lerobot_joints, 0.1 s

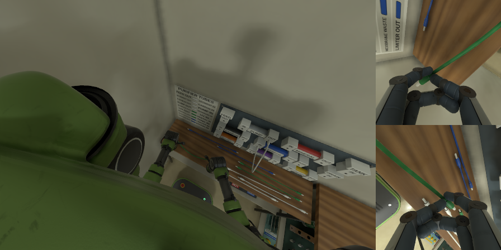R joints -38 -10 88 8 -78 60, 378 -48 837, 52 -16 -84, 75 -38 54, 0, tips 0 6 138, 12 19 147, -12 -20 98. L joints 12 -20 101 -3 -85 14, 379 317 874, 52 31 -80, -74 -31 -60, 0, tips 0 -6 138, 12 -19 147, -12 20 98. Torso joints 806. Base. Camera 90 32 1795, 43 24 -87, 49 -87 0
{"right_j1.pos": -38.0, "right_j2.pos": -10.1, "right_j3.pos": 87.9, "right_j4.pos": 8.5, "right_j5.pos": -77.8, "right_j6.pos": 59.8, "right_grip.pos": 0, "right_thumb_x.pos": 0.0, "right_thumb_y.pos": 5.7, "right_thumb_z.pos": 137.8, "right_index_x.pos": 11.5, "right_index_y.pos": 18.6, "right_index_z.pos": 146.8, "right_middle_x.pos": -11.5, "right_middle_y.pos": -20.0, "right_middle_z.pos": 98.2, "left_j1.pos": 11.8, "left_j2.pos": -20.0, "left_j3.pos": 101.4, "left_j4.pos": -3.0, "left_j5.pos": -85.5, "left_j6.pos": 14.4, "left_grip.pos": 0, "left_thumb_x.pos": 0.0, "left_thumb_y.pos": -6.5, "left_thumb_z.pos": 138.0, "left_index_x.pos": 11.5, "left_index_y.pos": -19.0, "left_index_z.pos": 146.7, "left_middle_x.pos": -11.5, "left_middle_y.pos": 19.5, "left_middle_z.pos": 98.5, "t1.pos": 806.0, "forward.pos": 0.0, "left.pos": 0.0, "turn_left.pos": 0.0}

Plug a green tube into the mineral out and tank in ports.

{"right_j1.pos": -27.8, "right_j2.pos": -19.7, "right_j3.pos": 97.4, "right_j4.pos": 15.1, "right_j5.pos": -74.4, "right_j6.pos": 38.6, "right_grip.pos": 0, "right_thumb_x.pos": 0.0, "right_thumb_y.pos": 20.1, "right_thumb_z.pos": 127.8, "right_index_x.pos": 11.5, "right_index_y.pos": -9.3, "right_index_z.pos": 133.3, "right_middle_x.pos": -11.5, "right_middle_y.pos": -21.8, "right_middle_z.pos": 97.6, "left_j1.pos": 8.1, "left_j2.pos": -26.1, "left_j3.pos": 112.0, "left_j4.pos": 0.6, "left_j5.pos": -88.0, "left_j6.pos": 9.4, "left_grip.pos": 0, "left_thumb_x.pos": 0.0, "left_thumb_y.pos": -23.6, "left_thumb_z.pos": 125.8, "left_index_x.pos": 11.5, "left_index_y.pos": 8.9, "left_index_z.pos": 133.6, "left_middle_x.pos": -11.5, "left_middle_y.pos": 21.6, "left_middle_z.pos": 97.7, "t1.pos": 806.1, "forward.pos": -0.1, "left.pos": 0.0, "turn_left.pos": 0.0}
